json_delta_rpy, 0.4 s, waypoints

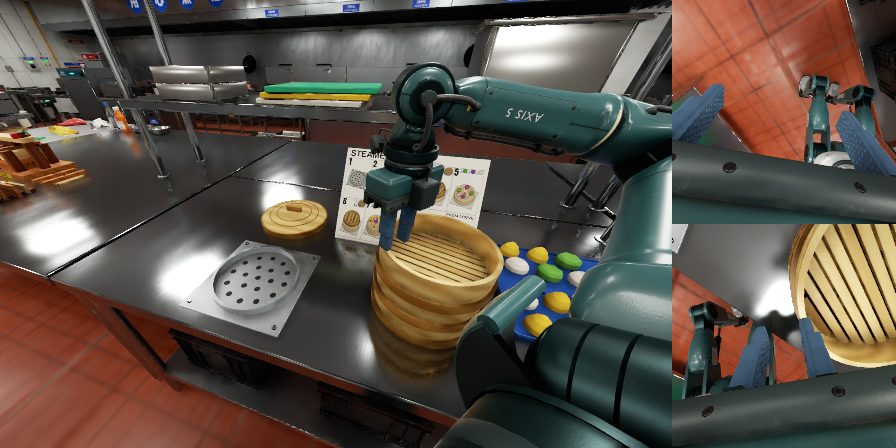R 312 -292 1049, 0 1 -100, 3 -100 -1, 30. L 372 402 1208, 0 0 -100, 0 -100 0, 110. Base. Head -32 34. Camera 104 -47 1283, 70 -44 -56, -53 -85 0

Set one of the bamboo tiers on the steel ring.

{"right": {"position": {"x": -3.7, "y": -22.6, "z": -20.0}, "rotation": {"roll": -0.2, "pitch": 0.0, "yaw": 0.2}}, "left": {"position": {"x": 0.1, "y": 0.2, "z": 0.2}}, "base": {"forward": -0.1, "left": 0.0, "turn_left": 0.0}}
